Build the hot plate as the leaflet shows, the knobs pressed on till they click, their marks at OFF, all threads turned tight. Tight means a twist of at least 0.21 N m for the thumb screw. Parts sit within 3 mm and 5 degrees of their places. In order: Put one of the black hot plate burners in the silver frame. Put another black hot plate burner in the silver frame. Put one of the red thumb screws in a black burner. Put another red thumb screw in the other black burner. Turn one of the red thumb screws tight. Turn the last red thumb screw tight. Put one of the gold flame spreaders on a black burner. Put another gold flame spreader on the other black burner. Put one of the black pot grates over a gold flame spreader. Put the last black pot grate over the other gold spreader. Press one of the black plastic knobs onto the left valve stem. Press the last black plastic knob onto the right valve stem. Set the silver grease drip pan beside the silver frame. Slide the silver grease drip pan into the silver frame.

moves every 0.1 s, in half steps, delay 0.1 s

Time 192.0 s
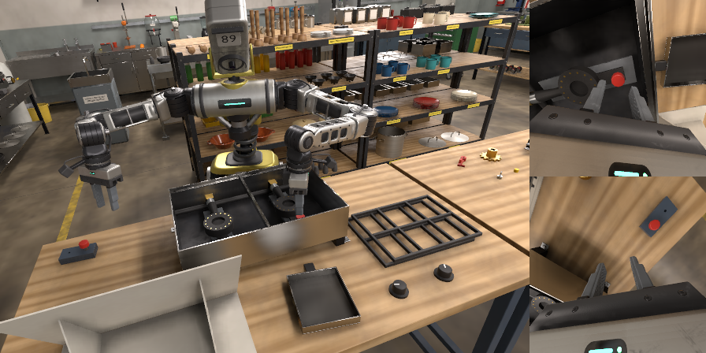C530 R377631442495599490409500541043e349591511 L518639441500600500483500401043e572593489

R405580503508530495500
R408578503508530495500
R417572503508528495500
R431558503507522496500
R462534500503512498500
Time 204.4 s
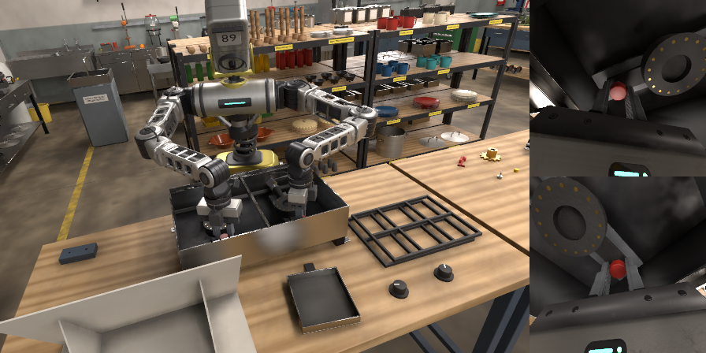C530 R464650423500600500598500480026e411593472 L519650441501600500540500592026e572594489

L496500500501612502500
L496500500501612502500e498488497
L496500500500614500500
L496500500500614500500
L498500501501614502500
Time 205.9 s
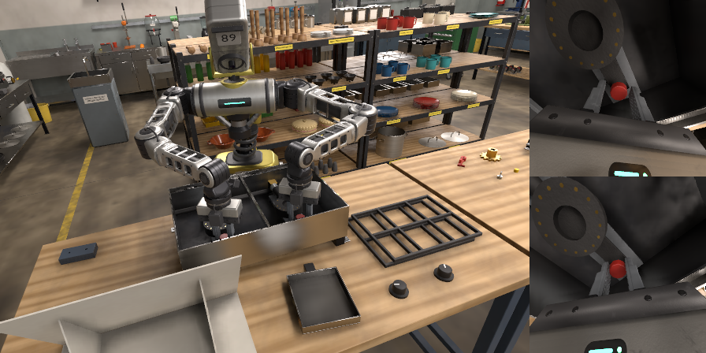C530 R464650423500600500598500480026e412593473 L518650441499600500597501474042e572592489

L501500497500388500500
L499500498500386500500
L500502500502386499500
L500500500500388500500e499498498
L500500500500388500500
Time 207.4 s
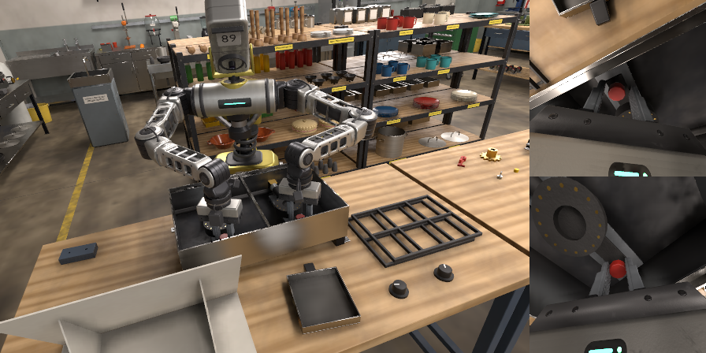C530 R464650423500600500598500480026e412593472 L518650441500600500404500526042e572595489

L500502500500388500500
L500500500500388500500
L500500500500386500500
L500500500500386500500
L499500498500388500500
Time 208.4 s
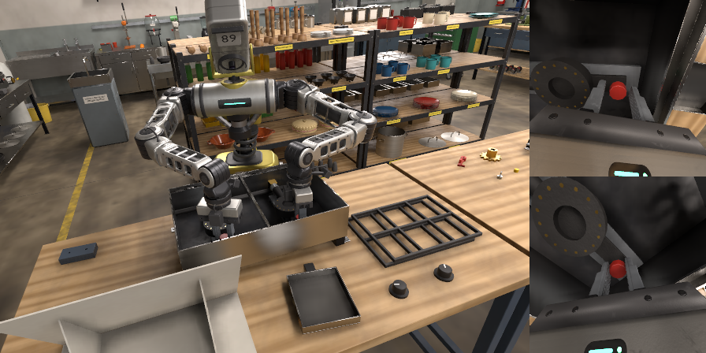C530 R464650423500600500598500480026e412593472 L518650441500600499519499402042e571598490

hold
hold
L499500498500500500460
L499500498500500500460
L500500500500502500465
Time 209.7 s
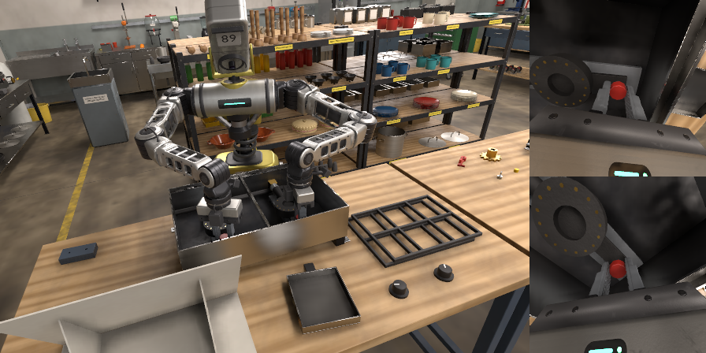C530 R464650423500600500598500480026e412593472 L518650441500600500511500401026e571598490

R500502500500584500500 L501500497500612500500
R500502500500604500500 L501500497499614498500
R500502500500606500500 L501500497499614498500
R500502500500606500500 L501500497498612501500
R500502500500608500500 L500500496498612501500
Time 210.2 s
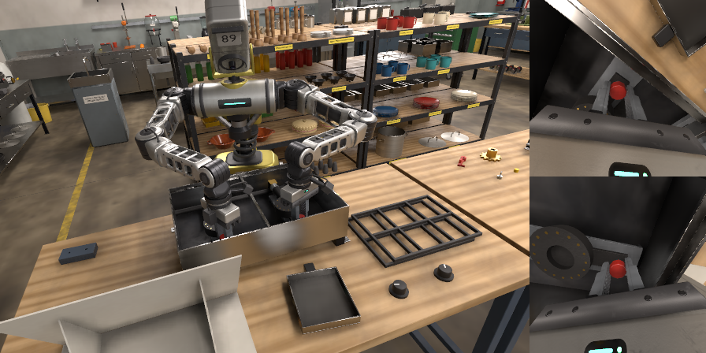C530 R464650423500600500561500421026e412594473 L518650441500600500420500441026e572597490

R498502501500608500500 L500500496498612501500
R498502501500608500500 L498500497498614501500e502488499
R498502501500608500500 L498500497498614501500
R498502501500608500500 L498500497498614501500
R499502503500608500500 L497500495498612501500
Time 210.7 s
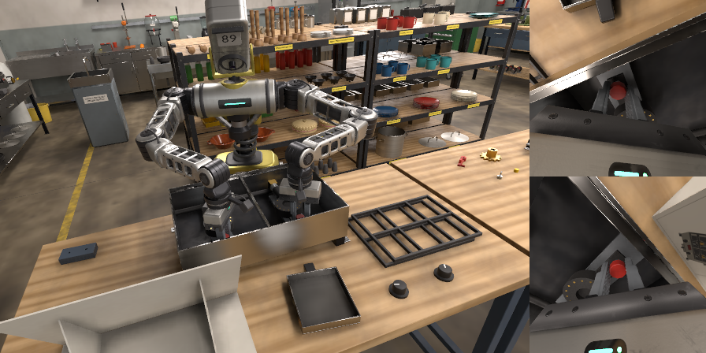C530 R464650423500600500466500406026e412595473 L519650441500600501408500540026e572595489

R499502503500608500500 L495500496498612501500
R499502503501606502500 L495500496499614503500
R500502504501606502500 L496500498499614503500
R500502504500608500500 L496500498499612503500
R500502504500608500500 L494500499501612502500
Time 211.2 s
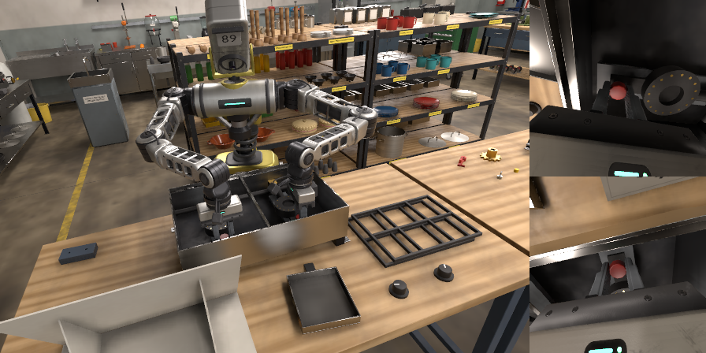C530 R464650422500600499403500478026e412596473 L519650441500600500488500599026e572594489

R500502504503606501500 L494500499501614502500
R500502504502606499500 L494500499501614502500
R502502503502608499500 L496500500500614500500e498488497
R502502503502608499500 L496500500500614500500
R502500503500606500500e504514502 L496500500500614500500
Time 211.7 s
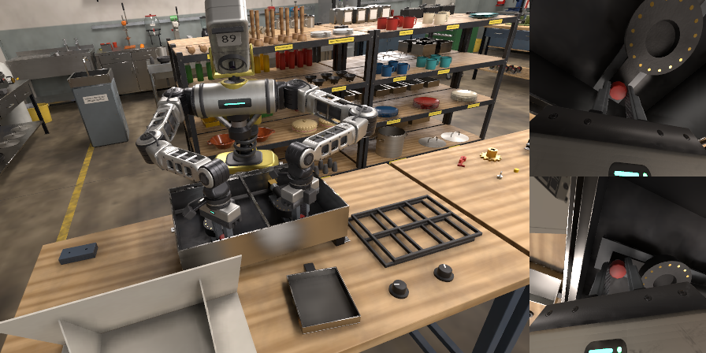C530 R464650422500600499429500570026e412597473 L519650441500600500580500560026e572593489

R502500503500606500500 L496500500501614502500
R504500502502608499500 L497500502501612502500
R504500502502600499500 L498500501500604500500
R504500502499562498500 L498500501500568500500
R503500501499524498516 L498500501500526500516
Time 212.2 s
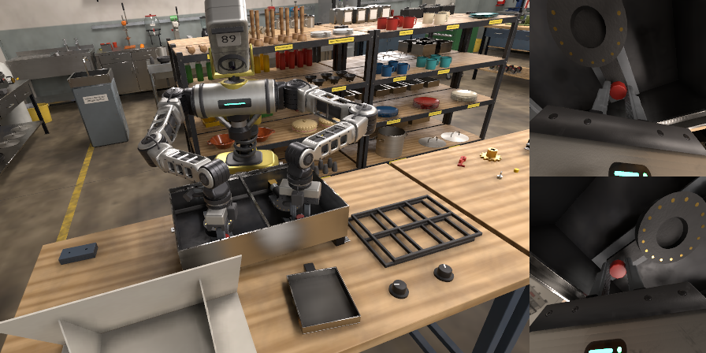C530 R464650423499600500518500598026e413600473 L518650441500600500593500463026e572592489

hold
hold
hold
R500500500500492500500 L500500500500492500500
R500500500500452500500 L500500500500454500500
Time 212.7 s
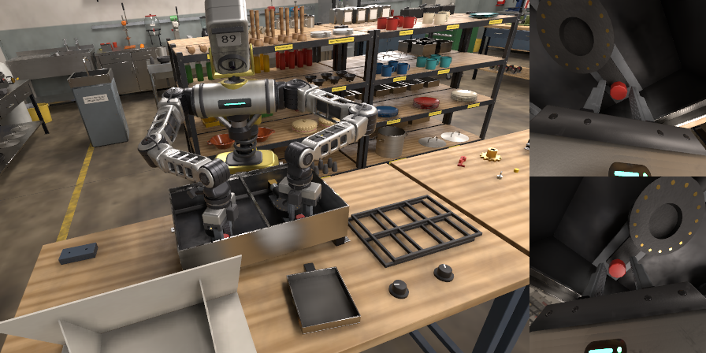C530 R464650423500600500528500596042e412600473 L518650441500600500588500452042e572592489

R500500500500410500500 L500500500500412500500
R500500500500392500500 L500500500500390500500
R500500500500388500500 L500500500500386500500
R500500500500388500500 L500500500500388500500
R500500500500388500500 L500500500500388500500e500498500
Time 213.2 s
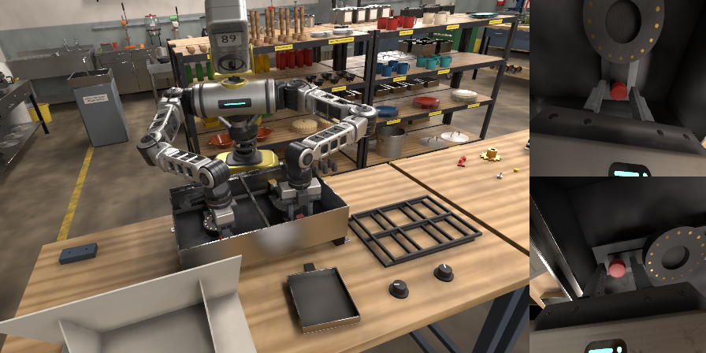C530 R464651423500600500455500589042e412598473 L518650441500600500597500525042e572593489

R500500500500386500500 L502500499500386500500
R500500500500386500500 L502500499500386500500
R499500498500388500500 L500500500500388500500
R499500498500388500500 L500500500500388500500
R500500500500386500500 L498500501500388500500
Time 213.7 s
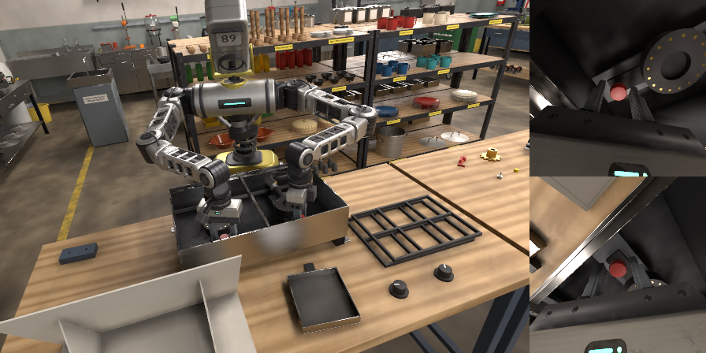C530 R464651423500600500400500506042e412596473 L518650441500600500526500596042e572593489

R501500502500386500500 L500500500500388500500
R500500500500388500500 L500500500500386500500
R500500500500388500500 L500500500500386500500
R500500500500388500500 L500500500500388500500e500500500
R500498500500388500500 L500500500500388500500
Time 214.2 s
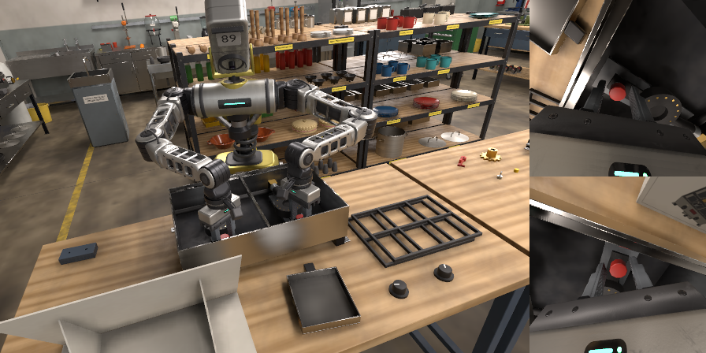C530 R464651423500600500445500416042e412595473 L518650441500600500430500571042e572595489

R500500500500388500500 L500500500500386500500
R500500500500386500500 L500500500500386500500
R500500500500386500500 L500500500500388500500
R500500500500388500500 L500500500500388500500
R500500500500388500500 L500500500500388500500
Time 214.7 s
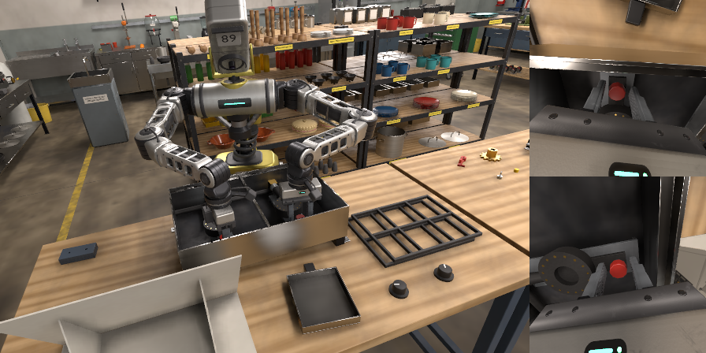C530 R464650423500600499545500411042e411593472 L518650441499600500403500475042e572596489

R500500500500386500500 L500500500500388500500
R500500500501386502500 L500500500502388499500e500500500
R500500500501388502500 L500500500502386499500
R500500500500388500500 L500500500500386500500
R499500498500396500500 L500500500500394500500
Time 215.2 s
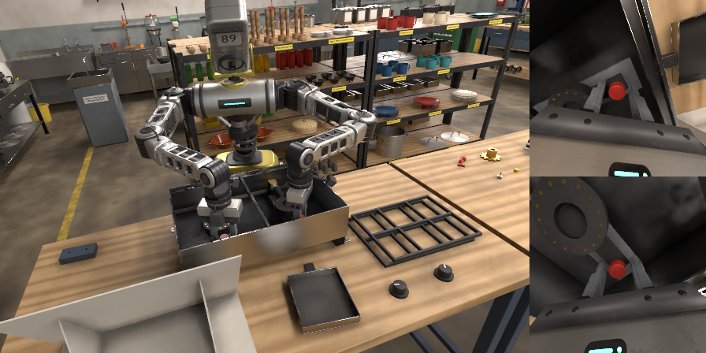C530 R464651423500600500600500494042e412592472 L518650441500600500474500404042e571597489

R500500500500434500500 L500500500500434500500
R501500502500474500500 L500500500500476500500
hold
hold
R500500500500502500460 L500500500500502500460
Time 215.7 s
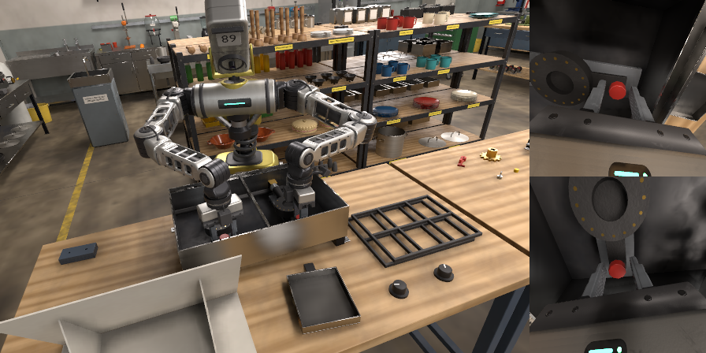C530 R464650423500600499590500544042e411592472 L518650441500600500524500403042e571599490

R500500500500502500460 L500500500500500500460
R500500500500500500460 L500500500500500500462
R503500501502500499490
R503500501502500499490
R502500499500500500490
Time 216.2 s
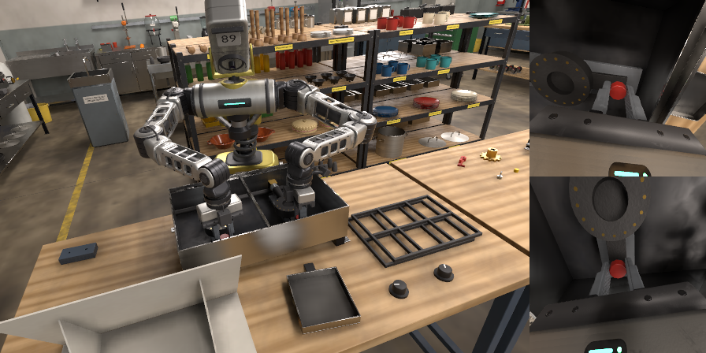C530 R464650423500600500590500543026e411592472 L518650441500600500524500403026e571599490

hold
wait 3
R502500499500546500500 L499500498500546500500
R502500499500592500500 L499500498500592500500
R502500499500612500500 L499500498500612500500
R502500499500614500500 L499500498500614500500
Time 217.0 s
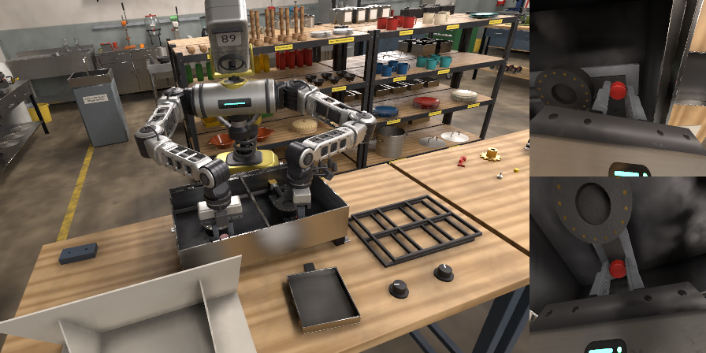C530 R464650423500600500599500512026e412592472 L518650441500600500491500400026e571598490

R500500500500614500500 L499500498500614500500
R500500500499612498500e497508499 L499500498500614500500
R500500500500612500500 L499500498500614500500
R500500500500614500500 L499500498500614500500e502486499
R500500500500614500500 L498500497498614501500
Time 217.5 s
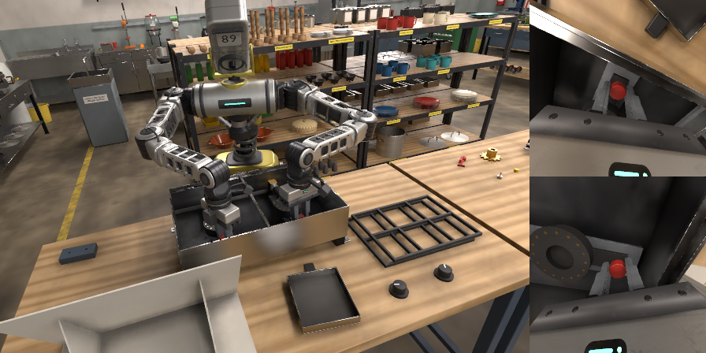C530 R464651423500600500560500420026e412594472 L518650441500600500409500458026e572597490

R500500500500612500500 L498500497498614501500
R498500501500612500500 L498500497498614501500
R498500501500614500500 L498500497498614501500
R499500503500614500500 L498500497498614501500
R499500503500612500500 L496500498498614501500
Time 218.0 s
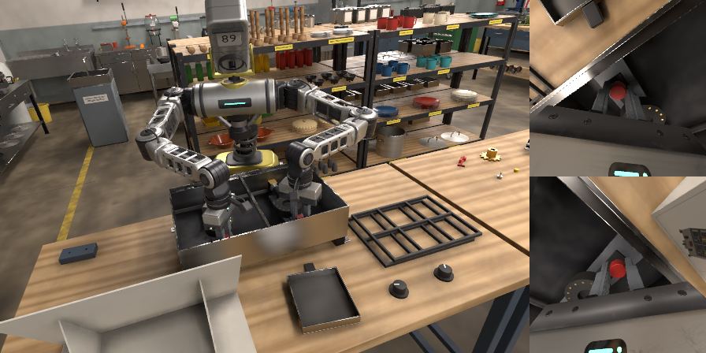C530 R464651423500600500461500408026e412594473 L519650441500600500418500557026e572595489

R499500503500612500500e500510500 L496500498498614501500
R499500503501614502500 L496500498501614502500
R499500503501614502500 L496500498501614502500
R500500504500612500500 L496500498499614503500
R500498504500612500500 L496500498499614503500
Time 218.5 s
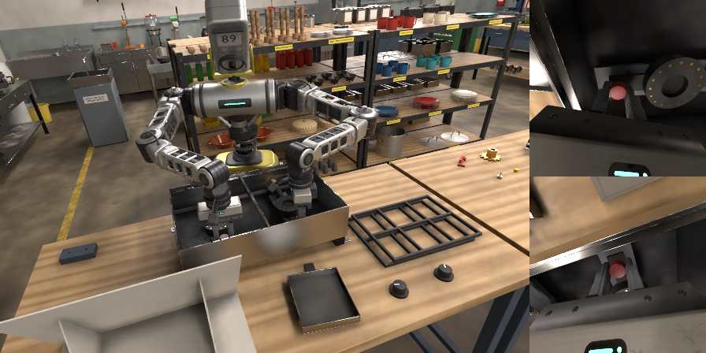C530 R464651423500600500401500489026e412596473 L519650441501600500509500600026e572594489

R500498504501612502500 L494500499500614500500
R502498503502612499500 L496500500500614500500e499490498
R502498503502614499500 L496500500500616500500
R502498503502614499500 L496498500501616502500
R502498503500612500500e504514502 L497498499501614502500
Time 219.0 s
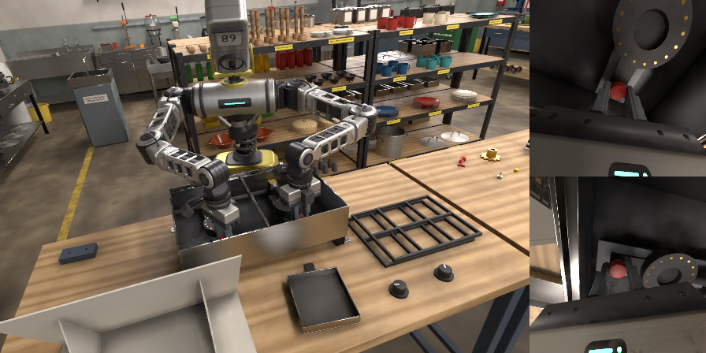C530 R464651423500600499440500580026e412597473 L519651441500600500591500542026e572592489

R502498503500612500500 L497498499500614500500
R504498502502606499500 L497498499498606501500
R504498502502566499500 L498498501498568501500
R503498501499524498516 L498498501500526500516
hold
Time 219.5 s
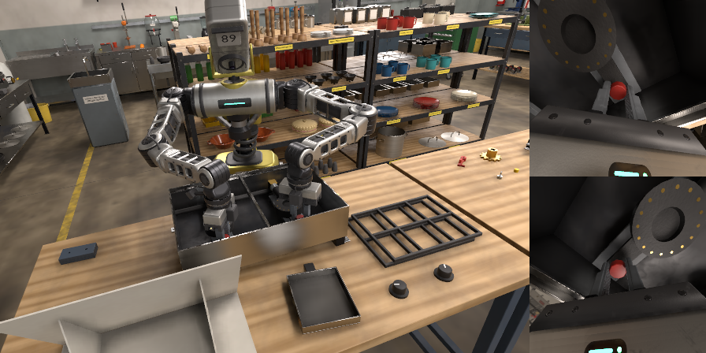C530 R464651423499600500527500596026e413600473 L518651441500600500589500454026e572592489

hold
hold
hold
L500500500
R500500500501492502500 L500502500500492500500
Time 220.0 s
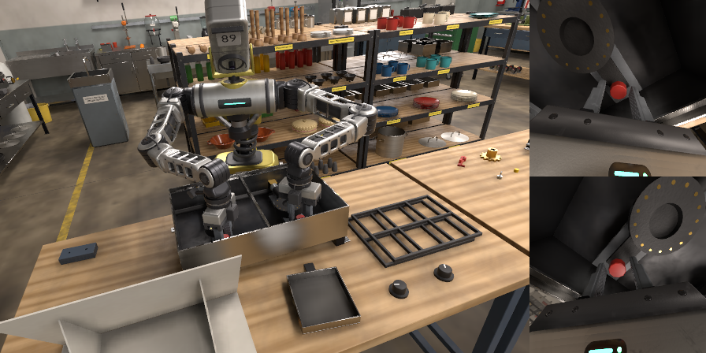C530 R464650423500600499528501596042e412600473 L518650441500600500588500452042e572592489

R500500500501454502500 L500502500500454500500
R500500500500412500500 L500500500500412500500
R500500500500392500500 L500500500500392500500
R500500500500388500500 L500500500500388500500e500500500
R500500500500386500500 L502500499500386500500
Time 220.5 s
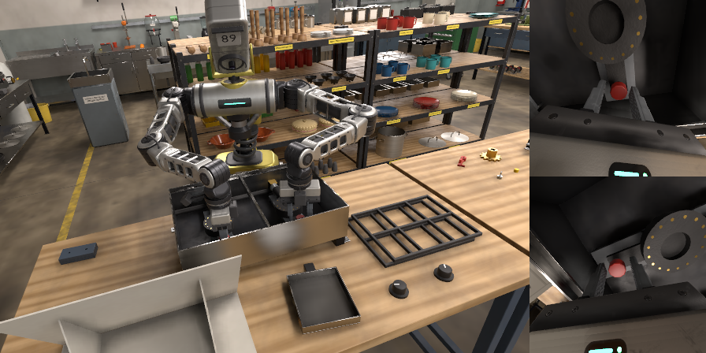C530 R464651423500600500475500597042e412599473 L518650441500600500600500504042e572593489

R498500501500386500500 L502500499500386500500
R500500500500388500500 L500500500500386500500
R500500500500388500500 L500500500500388500500
R500500500500386500500 L500500500500388500500
R500498500500386500500 L500500500500388500500
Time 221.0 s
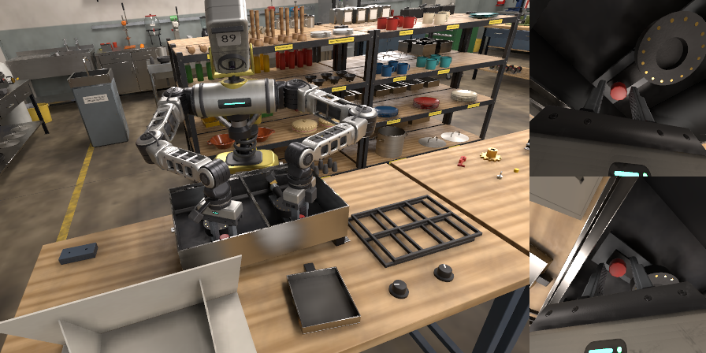C530 R464651423500600499404500527042e412597473 L518650441500600500546500589042e572593489

R500500500500388500500 L500500500500386500500e500500500
R499500498500388500500 L500500500500386500500
R500500500500388500500 L500500500500388500500
R500500500500388500500 L500500500500388500500
R500500500501386502500 L500500500500388500500
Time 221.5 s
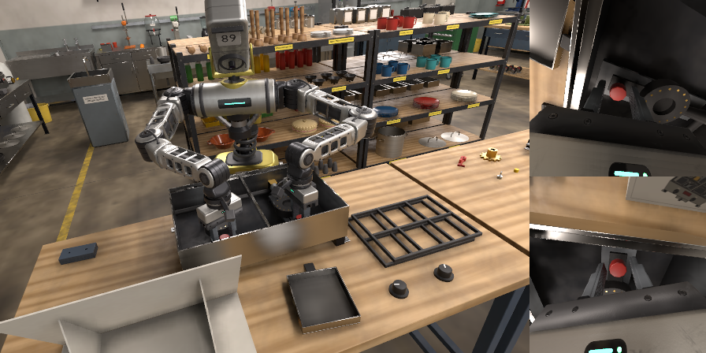C530 R464650423500600500429500430042e411595473 L518650441500600500446499584042e572594489

R500500500500386500500 L500500500500388500500
R500500500500388500500 L500500500500386500500
R499500498500388500500 L500500500500386500500e499498498
R500500500500386500500 L500500500500388500500
R500500500500386500500 L500500500500388500500
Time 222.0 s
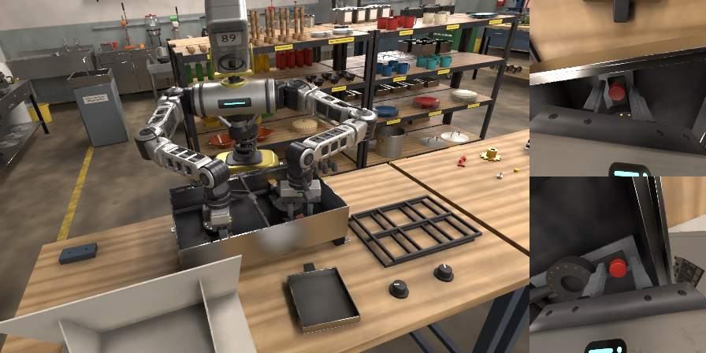C530 R464651423500600500525500403042e411594473 L518651441499600500400499495042e572596489

R500500500500388500500 L500500500502386499500
R500500500501388502500 L500500500502386499500
R500500500501388502500 L500500500500388500500
R500500500500388500500 L498500501500388500500
R500500500500386500500 L500500500500388500500
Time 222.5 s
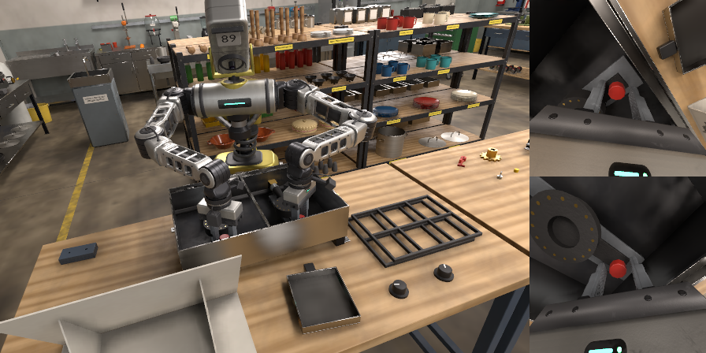C530 R464651423500600500596500474042e412593472 L518650441500600500454500411042e572597490

R500500500500394500500 L500500500500394500500
R500500500500434500500 L500500500500434500500
R500500500500476500500 L500500500500476500500
hold
hold
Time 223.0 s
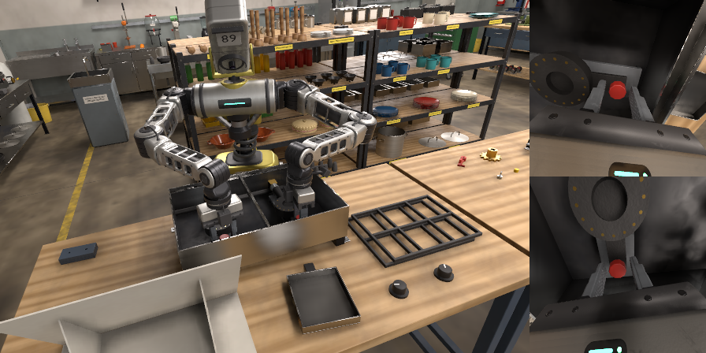C530 R464651423500600499590500544042e411592472 L518650441500600500524500403042e571599490

R500500500500500500460 L500500500500500500460
R500500500500500500460 L500500500500500500460
R501500502502500499473 L500500500500500500460
hold
L500500500500500500469
